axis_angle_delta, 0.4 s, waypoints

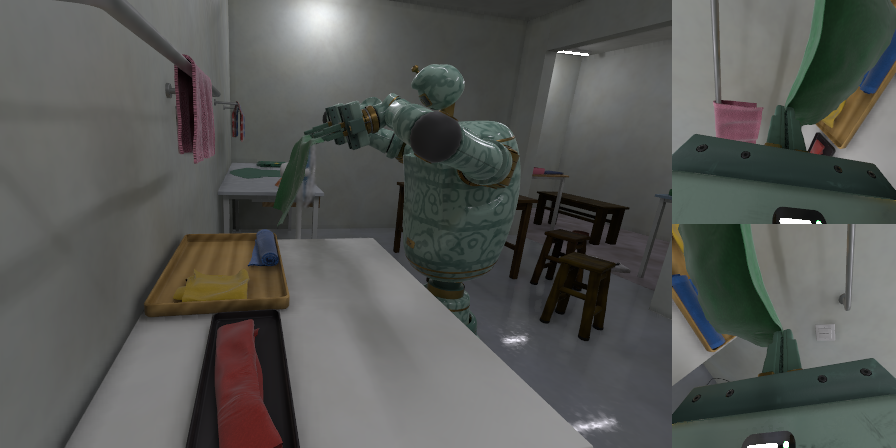R 500 -36 363, 94 2 -35, 35 1 94, 2. L 500 125 360, 93 -2 -36, -36 0 -93, 2. Base. Camera 661 1030 386, -23 -94 -26, -97 22 6

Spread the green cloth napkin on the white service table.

right position: -1.2 -1.7 -2.3; rotation: 0.01 1.00 -0.04 16.1; gripper: 0.4
left position: -1.2 -1.8 -2.2; rotation: 0.01 1.00 0.04 16.5; gripper: 0.4
base: 0.0 0.0 0.0
